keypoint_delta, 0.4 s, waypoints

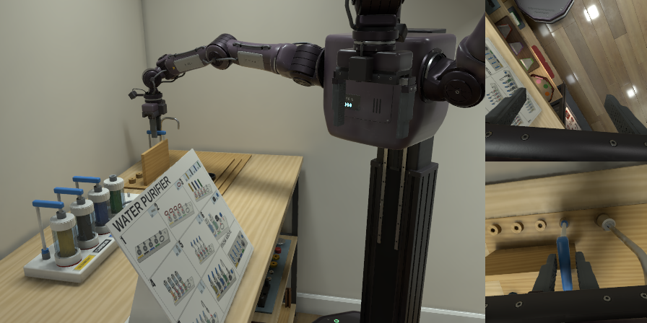R -336 436 1657, 0 100 0, 25 0 97, 25. L 207 185 736, 0 100 0, 68 0 -73, 110. Base. Camera 1363, -1 32 95, 100 2 0

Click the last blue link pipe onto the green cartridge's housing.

R500500499506500525494500477 L500500500500500500500500500 B501500500
